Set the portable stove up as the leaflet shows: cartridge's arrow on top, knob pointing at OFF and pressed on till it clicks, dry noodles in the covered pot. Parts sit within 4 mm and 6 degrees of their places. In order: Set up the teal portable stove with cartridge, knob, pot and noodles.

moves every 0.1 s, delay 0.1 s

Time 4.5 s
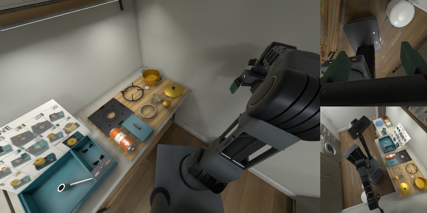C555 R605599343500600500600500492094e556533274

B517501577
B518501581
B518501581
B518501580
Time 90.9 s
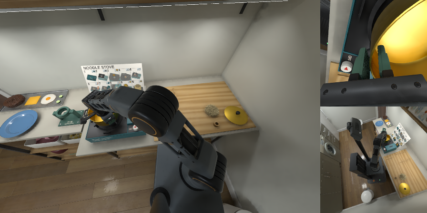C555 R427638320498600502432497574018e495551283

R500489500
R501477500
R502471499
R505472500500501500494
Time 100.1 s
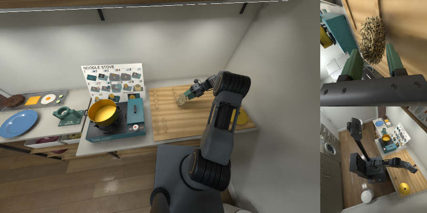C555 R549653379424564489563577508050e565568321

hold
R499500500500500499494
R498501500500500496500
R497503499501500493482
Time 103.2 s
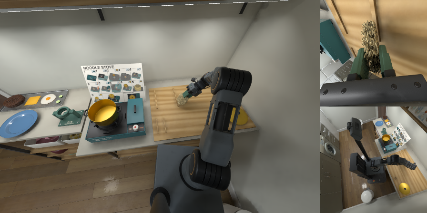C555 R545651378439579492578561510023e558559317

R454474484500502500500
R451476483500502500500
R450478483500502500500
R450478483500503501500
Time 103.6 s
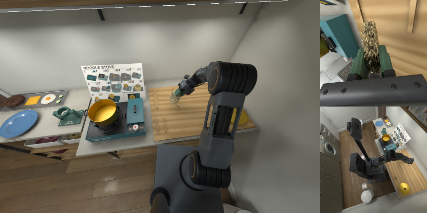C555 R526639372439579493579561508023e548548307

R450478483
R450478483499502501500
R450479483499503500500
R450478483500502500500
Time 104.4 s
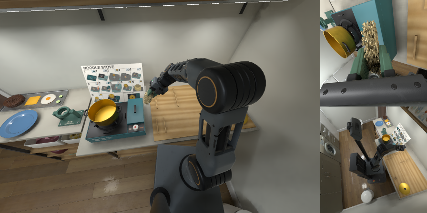C555 R481620356439579498579561502023e533537288

R450478483500502501500
R450478484500503501500
R449480484500503501500
R448482483500502501500
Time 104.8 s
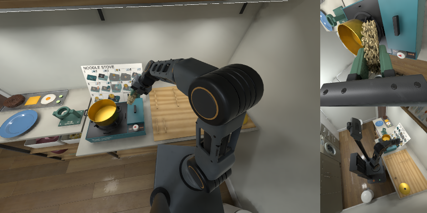C555 R458611349439579500579561499023e528535282

R448488483500502500500
R447494483500502500500
R446497482500502501500
R448501483500502501500
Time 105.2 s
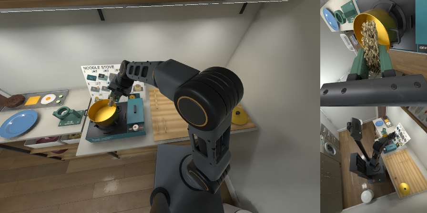C555 R435606341439580502579561496023e520537281

R456513486500502501500
R468524491
R484528496
R496526499
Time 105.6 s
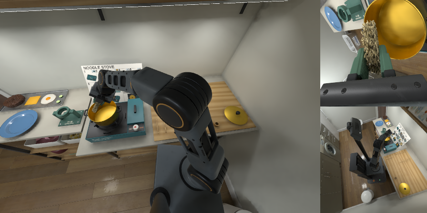C555 R416611334439579503579561494023e509542283

R501516501
R501505501
hold
hold
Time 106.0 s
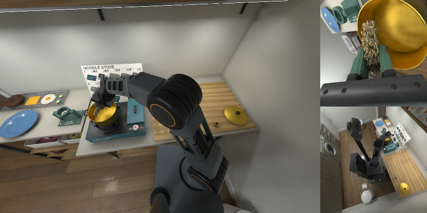C555 R414618334439579503579561494023e507544285

R500500501
hold
R500501500
R498507500
R497514501
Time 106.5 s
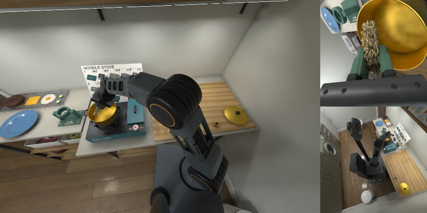C555 R414619334439579504579561494023e507544285

R498517501
R500517500
R500513500
R500509500
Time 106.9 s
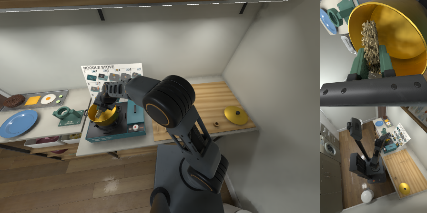C555 R413627334439579504579561494023e504546287

hold
R501500500
hold
hold
R500500500500500500540
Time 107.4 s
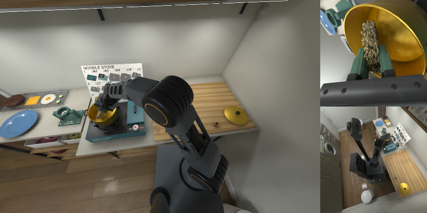C555 R414628334439579503579561494023e503547287

R500500500500500500540
R500499500500500500540
R500499500500500500540
R500499500500500500540
R500500500500500500540
R500500500500500500537
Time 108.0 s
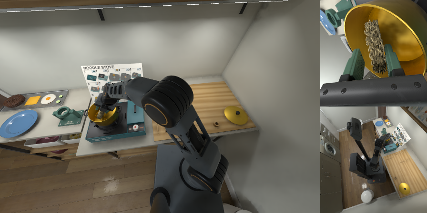C555 R413628334439579503579561494045e503547287

hold
hold
hold
hold
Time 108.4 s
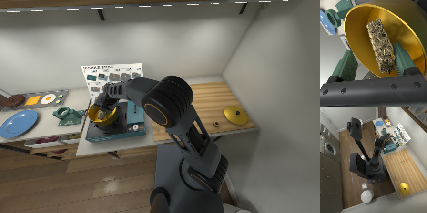C555 R413628334439579503579561494074e503547287

hold
R501499500
R505494499
R511487499
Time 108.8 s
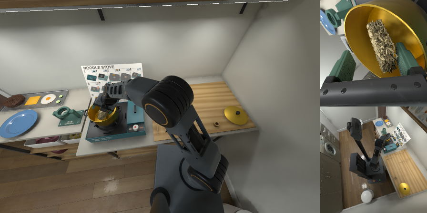C555 R414628334439579503579561494078e503547287

R516480497
R517478494500500498500
R510488489499500489500
R503501485498500479500
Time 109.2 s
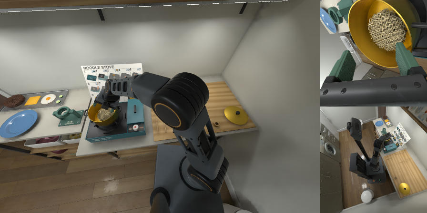C555 R420620332441581503581559494078e509542284

R499507487499500477500
R500506491499500481500
R500503495499500489500
R500501499500500496500
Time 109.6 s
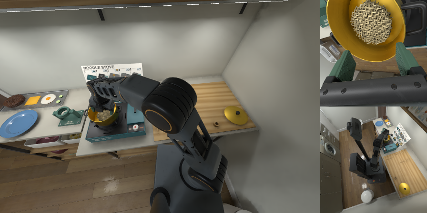C555 R420622327468595502595532493078e504545283

hold
R500500500
R498501501500500500460
R492505505500500498460
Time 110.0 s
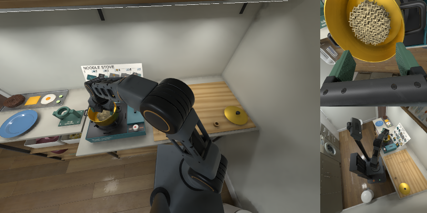C555 R420622327470595502595530493078e503545283

R484509509500500496460
R479513512499500494500
R479515512499500493460
R483520510500500493462
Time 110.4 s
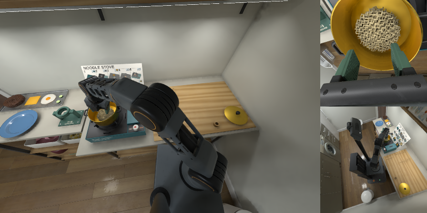C555 R413626331477597501597523493057e496552287

R488523507500500494500
R494521504500500496500
R498515501
R500509500
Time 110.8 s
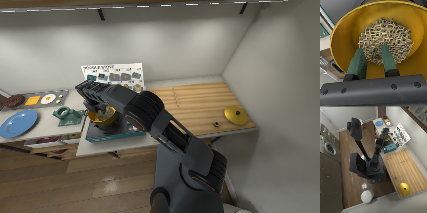C555 R409636334485599500599515493026e487564291

R501507500
R501506500
R501505500
R501504501
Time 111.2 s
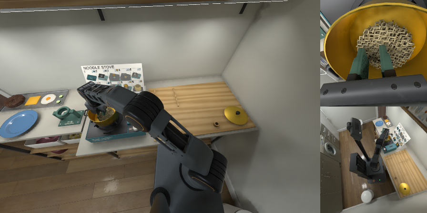C555 R409638334485599501599515493023e486565291

R502503502
R502502502
R502500501
R501495500
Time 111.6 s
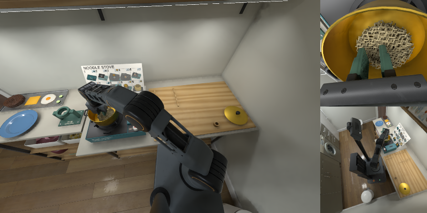C555 R410639334485599501599515493023e487565292

R501487500500500501500
R501475499500500503500
R503467497500500506520
R514471491500500508500
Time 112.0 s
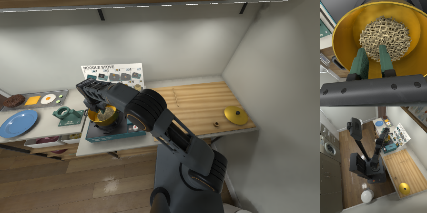C555 R410631334482598501598518493024e489562291

R524478485501500508500
R525486484501500507500
R519493487500500505500
R510498494
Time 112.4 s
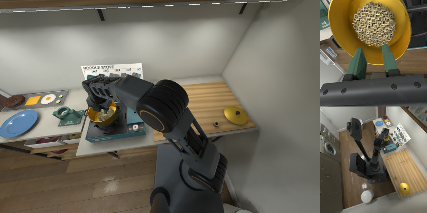C555 R419622328470596502595530493037e500548284

R503499498
hold
hold
hold
hold
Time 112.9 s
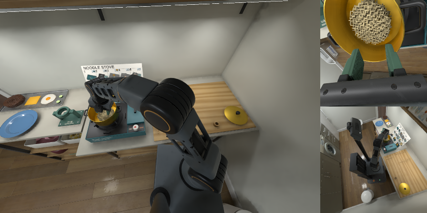C555 R421622327470595501595530493044e503545283

R513501501
R528502503
R543504505500500499500
R554508506500499498500
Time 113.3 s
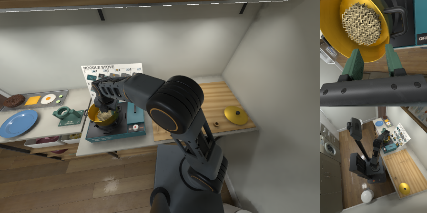C555 R429623328470595502595530493044e507543282

R560510506500498498500
R562510506500498497500
R563510506500499497500
R563511506499499497500
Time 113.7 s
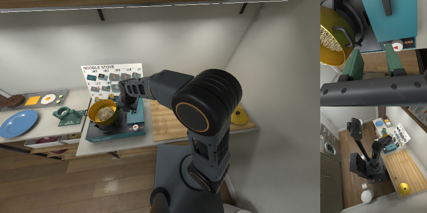C555 R456627331473596501596527496044e520536279

R563511506499498496500
R563511507500498496500
R564511507500498496500
R563511507500498496500
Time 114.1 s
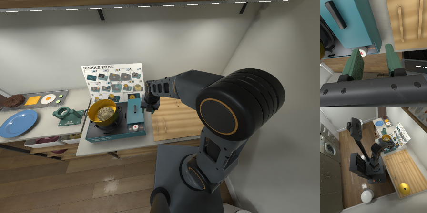C555 R483631333476597500597524498044e530533275

R563511507500498496500
R564511506500498496500
R564511506500498496500
R564511507500498496500
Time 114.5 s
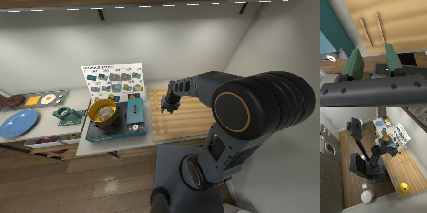C555 R512636336481598499598519501044e537532274

R563511507500498496500
R563511507500499496500
R564511507501499496500
R564511507501498496500
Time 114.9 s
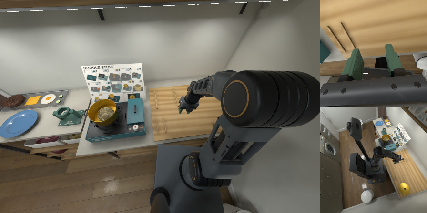C555 R540641339485599499599515503044e543532277

R564510508500498496500
R564510508500498496500
R563511507500498496500
R564511507500498496500
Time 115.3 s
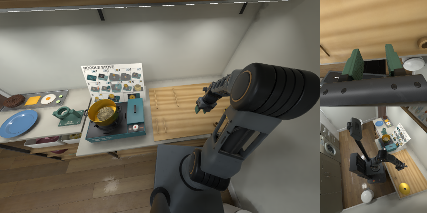C555 R568646342489599499599511507044e551535285

R564510507500498496500
R565510507500498496500
R564511507501498496500
R564511508501498496500
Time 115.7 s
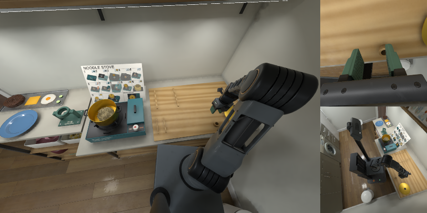C555 R596650345494600499599506510044e563541292

R564510508500499496500
R564510507500499496500
R562510507
R556509506500499498500
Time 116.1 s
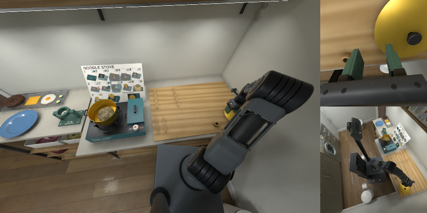C555 R624655347498600499599502512044e578551298

R545508505
R530505504
R515502502
R505501501
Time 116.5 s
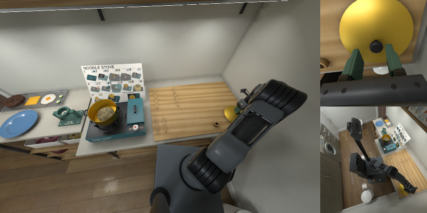C555 R640658349499600499599501513044e588561300

hold
hold
R500510500
R500519500
R500520500
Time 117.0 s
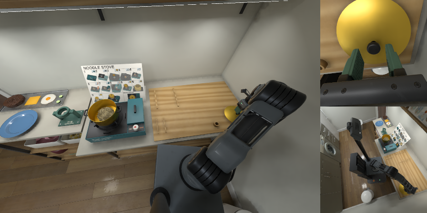C555 R641660349499600499599501513044e589563301

R500515500
R500508500
hold
hold
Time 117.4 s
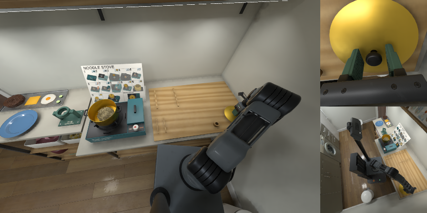C555 R641666349499600499599501513044e591566303

R500500500500500500460
R500500500500500500460
R500500500500500500460
R500500500500500500460
R500500500500500500467
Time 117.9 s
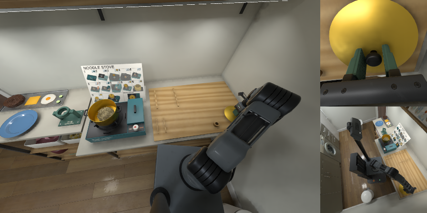C555 R641666349499600499599501513028e591566303

hold
hold
hold
R490491499
R477483498
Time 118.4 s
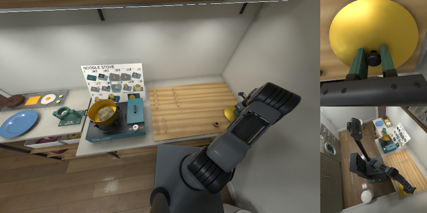C555 R640666349499600499599501513026e591566303

R460479497
R446481497
R437482496
R435484495
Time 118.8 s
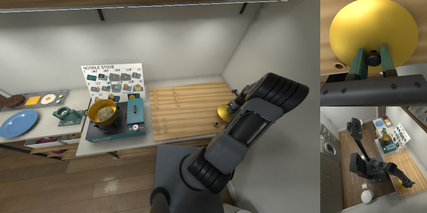C555 R621658348500600499599500513026e580554300

R435484495
R435485495
R434485495
R434484496
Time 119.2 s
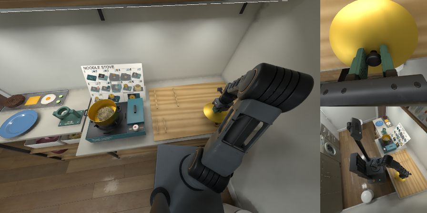C555 R592651346500600499599500513026e564542294

R435484496
R435485495500499501500
R434485495
R435484496
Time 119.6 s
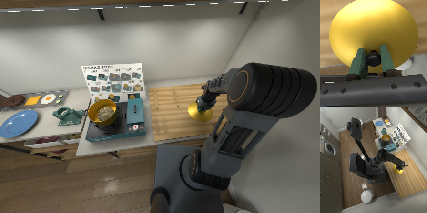C555 R563644344500600499599500513026e550535285

R436484496
R434484496
R434485496
R434485496
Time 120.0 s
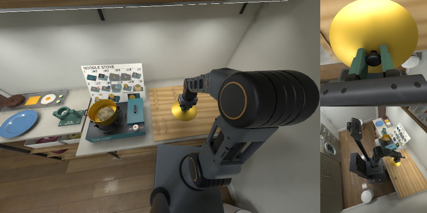C555 R534637342501600500599499513026e541532277

R435484496
R435484496
R434484496
R434484496
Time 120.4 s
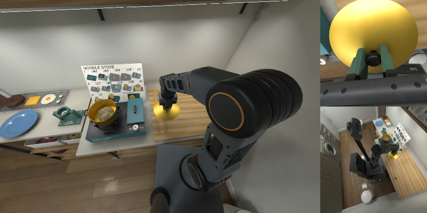C555 R505630340501600500599499513026e535532275

R434484496
R434484497
R434484497
R434485496
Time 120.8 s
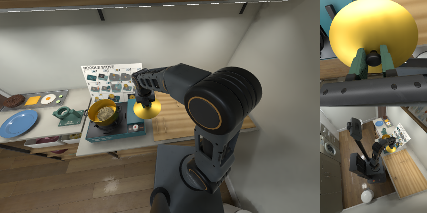C555 R476623338501600499599499514026e526535279

R433487495500499500500
R433491496
R432495496
R433499496
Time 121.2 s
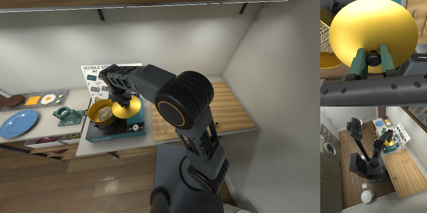C555 R447618336501600499599499514026e511541284

R434501496
R439502496
R453505497
R468507498
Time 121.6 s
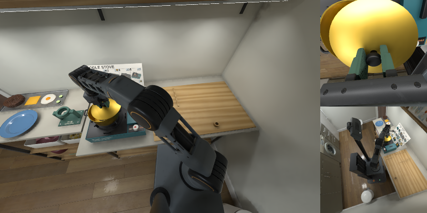C555 R420618334502600499599499514026e493557289

R484504500
R495501500
hold
hold
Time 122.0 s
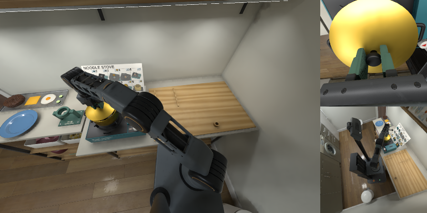C555 R413620334501600500599499514026e486565291

hold
R501501501
R500502501
R500503500499500500500
R500504500
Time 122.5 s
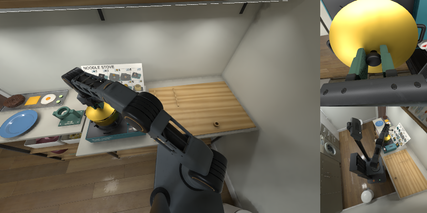C555 R413621334501600499599499514026e486565291

R501505500
R500505500
R500504500
R500504500
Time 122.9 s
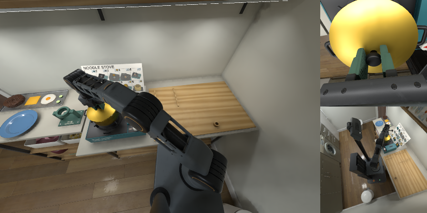C555 R413623334501600499599499514026e486565291

R500503500
R500503500
hold
R501501500
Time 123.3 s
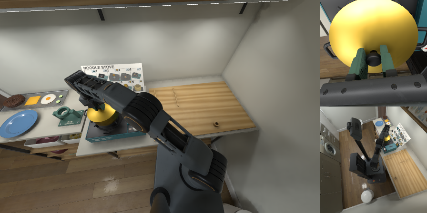C555 R413624334500600499599500514026e486566291

hold
hold
R501501500500500500516
hold
R500500500
